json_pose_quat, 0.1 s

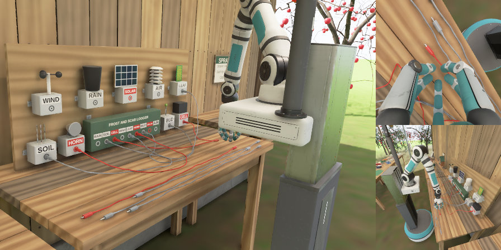R 371 -257 74, 1 -19 -98, 0 98 -19, 27, tips 0 -22 146, 20 -6 146, 13 17 146, -13 17 146, -20 -6 146. Base. Camera -370 1099 514, 58 -78 -25, -79 -60 6
{"arm": {"position": [0.371, -0.257, 0.074], "rotation": [0.004, 0.000, 0.995, -0.098], "gripper": 0.027, "thumb": [0.000, -0.022, 0.146], "index": [0.020, -0.006, 0.146], "middle": [0.013, 0.017, 0.146], "ring": [-0.013, 0.017, 0.146], "little": [-0.020, -0.006, 0.146]}, "base": [0.000, 0.000, 0.000]}

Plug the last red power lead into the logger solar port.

{"arm": {"position": [0.371, -0.245, 0.068], "rotation": [-0.001, -0.003, 0.996, -0.086], "gripper": 0.030, "thumb": [0.000, -0.023, 0.146], "index": [0.022, -0.007, 0.147], "middle": [0.014, 0.018, 0.146], "ring": [-0.014, 0.018, 0.146], "little": [-0.022, -0.007, 0.146]}}
